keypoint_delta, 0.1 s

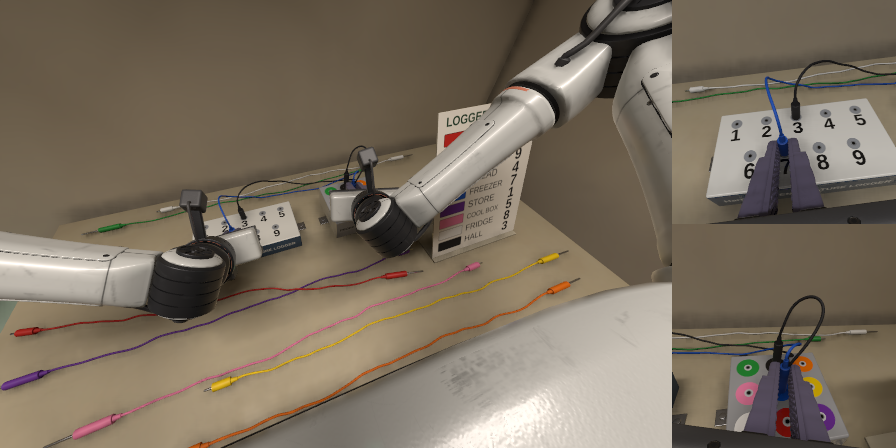R 42 356 414, -9 49 87, 100 2 9, 12. L -220 390 300, -25 64 73, 94 -3 34, 12. Base. Camera 1302, 0 76 65, 100 0 0

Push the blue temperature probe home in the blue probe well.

R500501501511502501489502499 L500498500489501496511501504 B500500500
